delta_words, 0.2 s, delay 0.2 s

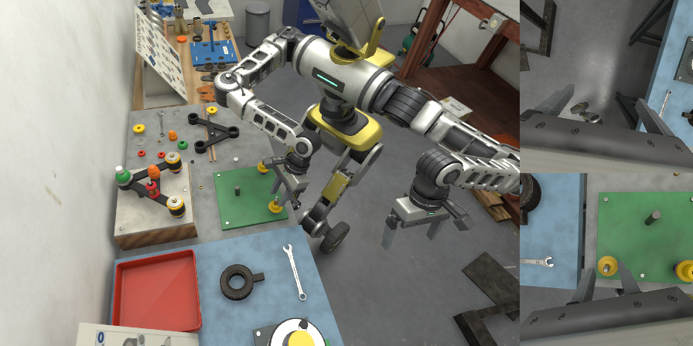R 80 744 513, -30 94 -16, -47 0 88, 40. L 374 628 318, 6 97 -25, -97 0 -23, 110. Base. Camera 836, 3 78 63, 100 -3 0

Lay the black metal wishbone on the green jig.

R left 34 up 35 away 48 tipaway 2 ccw 12 tipright 2 B500500500
